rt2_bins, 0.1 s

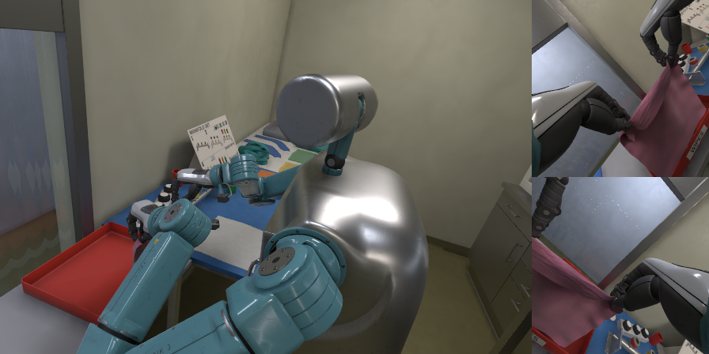R 425 -111 266, 39 1 -92, 92 3 39, 0, tips 14 39 125, 22 50 125, 4 49 127. L 413 63 265, 36 -16 -92, -84 36 -40, 0, tips 14 -39 125, 21 -48 125, 4 -48 125. Base. Camera 47 558 724, 19 -89 -41, -94 -28 17

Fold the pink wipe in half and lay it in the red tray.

0 130 127 126 128 128 128 255 128 128 128 128 128 128 128 128 128 130 128 126 128 128 128 255 128 128 128 128 128 128 128 128 128 128 128 128
